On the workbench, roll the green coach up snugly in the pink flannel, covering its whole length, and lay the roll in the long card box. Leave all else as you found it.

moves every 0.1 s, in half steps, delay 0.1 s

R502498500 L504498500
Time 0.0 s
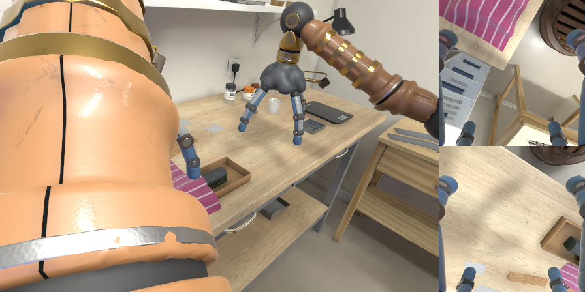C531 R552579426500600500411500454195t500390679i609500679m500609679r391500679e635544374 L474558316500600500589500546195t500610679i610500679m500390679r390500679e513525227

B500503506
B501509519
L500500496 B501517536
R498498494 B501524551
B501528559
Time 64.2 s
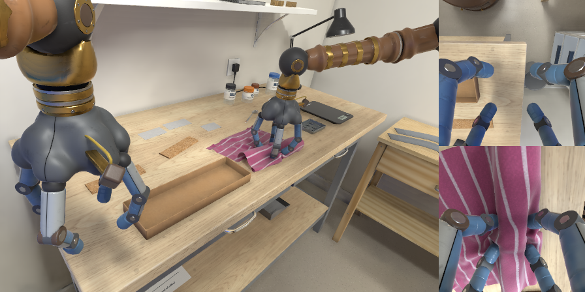C531 R559607435500600500484501401056t500463680i539502680m502538680r463498680e658505431 L460577318500600499498499400079t500549679i549500679m500451679r450500679e456491215

Rt500511495
Rt500511496m496485494
hold
Rt500510496
hold
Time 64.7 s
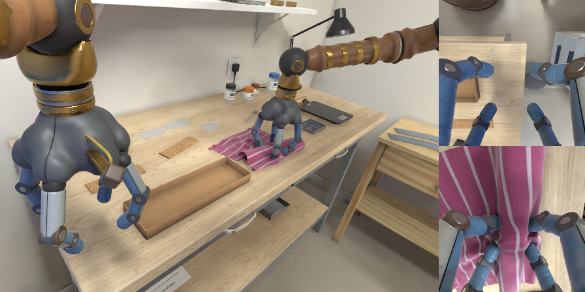C531 R559607435500600500484500401050t500465679i537506679m505535679r467495678e658505431 L460577318500600499498499400079t500549679i549500679m500451679r450500679e456491215

R502496498
R502488498
R504474498
R506456496i487494495
R506440492
R510430490500498500500
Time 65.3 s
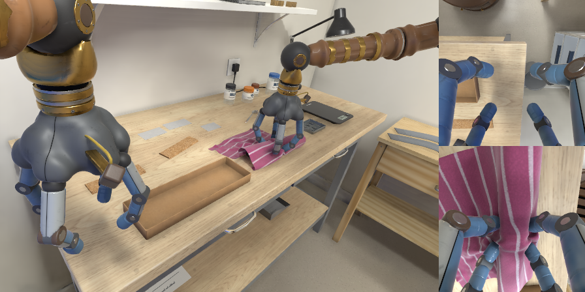C531 R559601434500600501484501401049t500466679i536506679m505535679r467495678e660503432 L460577318500600499498499400079t500549679i549500679m500451679r450500679e456491215

R516424485498496500500
R521422479498494500500
R527418477500494500500
R531414473500492500500
R533414469498490498500
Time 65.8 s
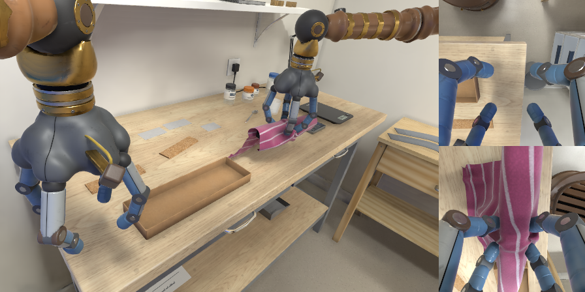C531 R563580430499600501488501401049t500466679i536506679m505535679r467495678e667494435 L460577318500600499498499400079t500549679i549500679m500451679r450500679e456491215

R533418471498490498500
R529428475498492498500
R521450481500494498500
R514470490500496500500
hold
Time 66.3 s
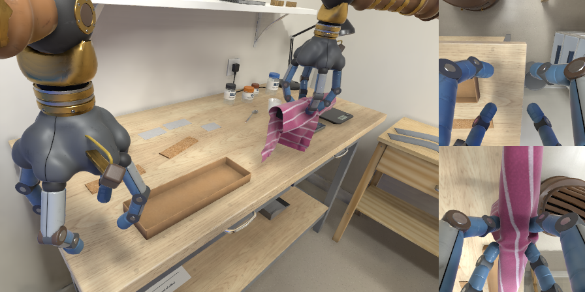C531 R571560423500600501496501400049t500466679i536506679m505535679r467494678e674484437 L461577318500600499498499400079t500549679i549500679m500451679r450500679e456491215

hold
hold
R502498498
hold
hold
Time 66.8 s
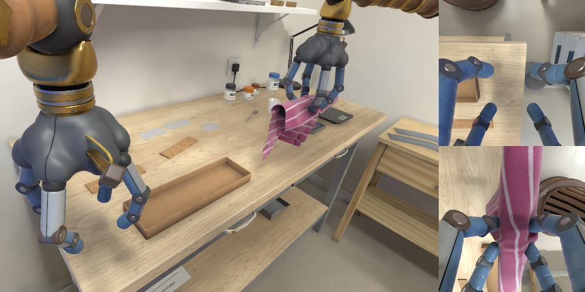C531 R572559423500600500497500400049t500466679i536506679m505535679r467494678e675483437 L460577318500600499498499400079t500549679i549500679m500451679r450500679e456491215

hold
hold
hold
hold
hold
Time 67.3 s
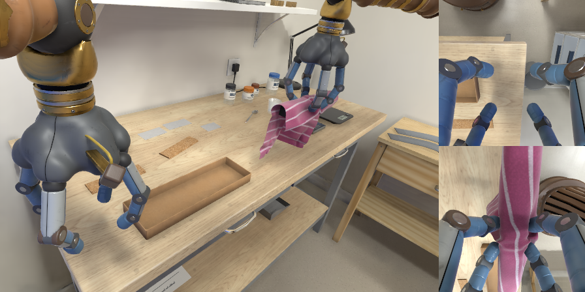C531 R572559423500600500497500400049t500466679i536506679m505535679r467494678e675483437 L460577318500600499498499400079t500549679i549500679m500451679r450500679e456491215

hold
hold
hold
hold
hold
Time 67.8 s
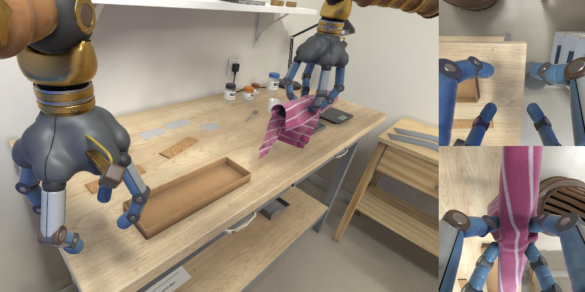C531 R572559423500600500497500400049t500466679i536506679m505535679r467494678e675483437 L460577318500600499498499400079t500549679i549500679m500451679r450500679e456491215

hold
hold
hold
hold
hold
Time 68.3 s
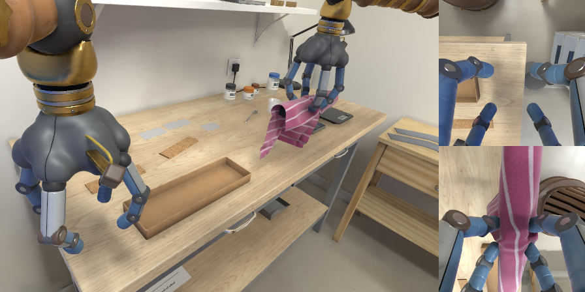C531 R572559423500600500497500400049t500466679i536506679m505535679r467494678e675483437 L460577318500600499498499400079t500549679i549500679m500451679r450500679e456491215

hold
R510500506
R523502515
R541506529
R553510542
R546520548
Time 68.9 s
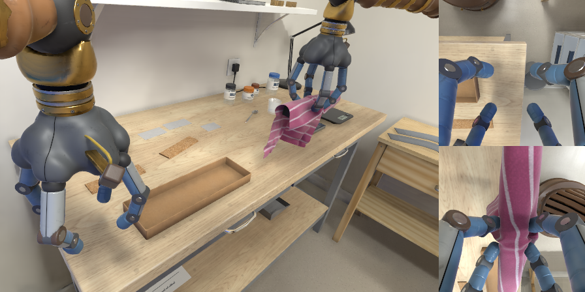C531 R576560426500600500497500400049t500466679i536507679m505535679r467494678e680482435 L460577318500600499498499400079t500549679i549500679m500451679r450500679e456491215

R530530547
R504540544
R481546541
R459540537
R447530534
